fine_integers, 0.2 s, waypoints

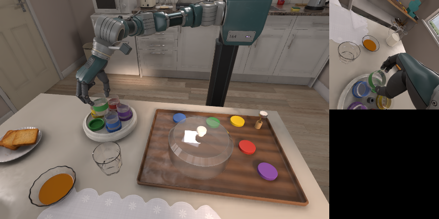R 644 -542 192, -1 -2 -100, 81 -58 0, 45, tips 15 15 125, 24 75 125, 7 75 126, -10 42 56, -22 41 51. Base. Camera 1086 -240 529, -76 -12 -63, -14 99 -2
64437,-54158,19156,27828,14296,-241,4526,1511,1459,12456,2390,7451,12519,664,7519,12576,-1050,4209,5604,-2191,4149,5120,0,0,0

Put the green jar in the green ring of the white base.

63073,-58137,18246,27841,14303,-245,3049,1586,2620,12334,2357,6879,12451,646,6839,12431,-1072,4235,5567,-2120,4060,5197,-3,0,-2
